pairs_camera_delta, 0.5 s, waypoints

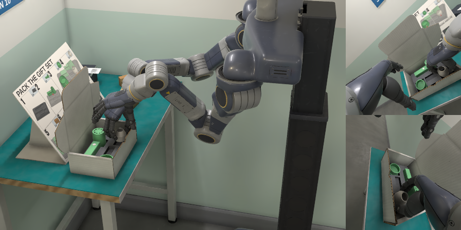R -186 65 1826, 3 85 52, -77 35 -53, 36, tips 15 20 124, 24 71 125, 7 71 125, -10 43 55, -22 41 51. L -181 20 1641, -14 82 55, 96 26 -14, 96, tips 15 12 123, 21 -106 124, 4 -106 125, -13 -107 122, -28 -104 102. Base. Camera 1057, -3 -85 -52

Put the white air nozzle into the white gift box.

R: position x=+0 y=+6 z=+4 rotation rx=+0.2 ry=-0.3 rz=+0.0 grip=-15 thumb thumb_x=+0 thumb_y=+8 thumb_z=-1 index index_x=-1 index_y=-4 index_z=-1 middle middle_x=+0 middle_y=-4 middle_z=-1 ring ring_x=+0 ring_y=+0 ring_z=+0 little little_x=+1 little_y=+0 little_z=+0 | L: position x=+0 y=+0 z=+0 | base forward=+0 left=+0 turn_left=+0.0
